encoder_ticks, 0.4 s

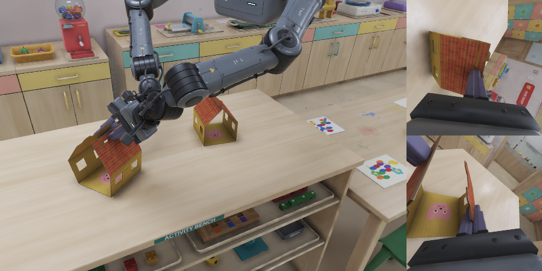R joints 72 3 -113 64 -15 -58 -96, 695 20 887, 89 -3 -46, 29 -75 60, 6. L joints 63 24 -53 43 -63 11 -65, 698 131 945, 28 -72 -63, 22 -59 78, 0. Torso joints 452. Base. Camera 1028 816 1419, -58 -61 -54, -73 68 3
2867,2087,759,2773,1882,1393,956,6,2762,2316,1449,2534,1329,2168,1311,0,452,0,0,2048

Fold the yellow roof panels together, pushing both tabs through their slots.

2854,2014,715,2703,1862,1334,919,5,2789,2271,1420,2473,1336,2167,1308,1,451,0,0,2048
